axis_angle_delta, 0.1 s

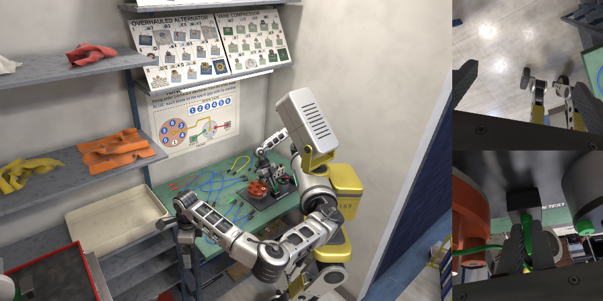R 141 -326 68, -41 40 -82, -70 -72 0, 10. L 495 278 270, 0 0 -100, 0 -100 0, 110. Base. Camera 342 911 1043, 4 -86 -52, -100 -5 -1

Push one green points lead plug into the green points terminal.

right position: 0.0 0.1 0.0; rotation: -0.02 -0.82 -0.57 0.4; gripper: 0.0
left position: 0.0 0.0 0.0
base: 0.0 0.0 0.0
